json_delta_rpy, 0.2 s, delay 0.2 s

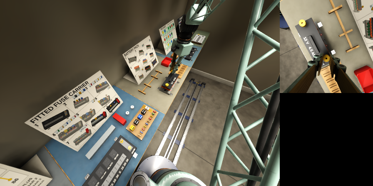R 747 383 983, 0 0 -100, 55 83 0, 23. Base. Camera 41 252 1513, 50 34 -80, 57 -82 0

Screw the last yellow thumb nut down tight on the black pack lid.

{"arm": {"position": {"x": 7.1, "y": -7.6, "z": 6.7}, "rotation": {"roll": -0.2, "pitch": -0.2, "yaw": 13.7}, "grip": 0.08}}
